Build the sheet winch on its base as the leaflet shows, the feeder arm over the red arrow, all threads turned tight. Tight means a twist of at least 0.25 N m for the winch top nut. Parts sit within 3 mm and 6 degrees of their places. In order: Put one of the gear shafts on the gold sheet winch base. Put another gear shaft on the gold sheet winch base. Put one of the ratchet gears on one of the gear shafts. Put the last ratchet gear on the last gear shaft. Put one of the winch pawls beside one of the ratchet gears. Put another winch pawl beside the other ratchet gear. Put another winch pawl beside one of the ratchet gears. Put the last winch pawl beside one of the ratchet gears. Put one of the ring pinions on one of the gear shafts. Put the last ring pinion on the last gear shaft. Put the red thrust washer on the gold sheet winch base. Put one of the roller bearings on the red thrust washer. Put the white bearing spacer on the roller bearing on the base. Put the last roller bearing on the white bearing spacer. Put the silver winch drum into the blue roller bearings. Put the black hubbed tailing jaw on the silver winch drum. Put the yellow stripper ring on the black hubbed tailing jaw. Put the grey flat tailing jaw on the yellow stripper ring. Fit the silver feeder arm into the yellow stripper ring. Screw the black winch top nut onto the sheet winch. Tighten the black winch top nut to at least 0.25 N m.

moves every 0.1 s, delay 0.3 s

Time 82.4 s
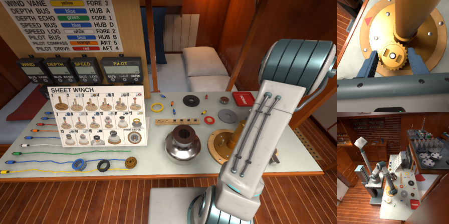C547 R590648338458587474448500585055e562537313 E499547

R500502500
hold
hold
R499501500500500500520
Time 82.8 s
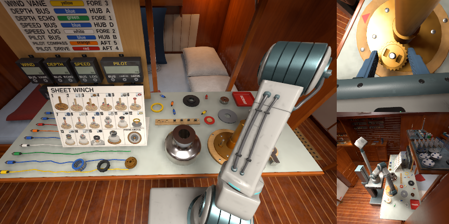C547 R590652338458587474448500585055e563539316 E499547

hold
hold
hold
hold
hold
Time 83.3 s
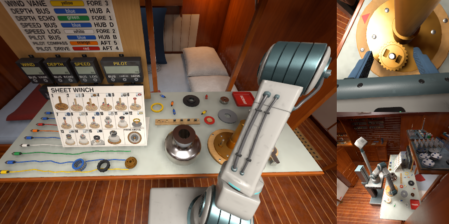C547 R590652338458587474448500585075e563539316 E499547

R506486505
R511471512500499500500
R510461521500497500500
R504460528500495500500
R498460534500494500500
R493461536499493500500
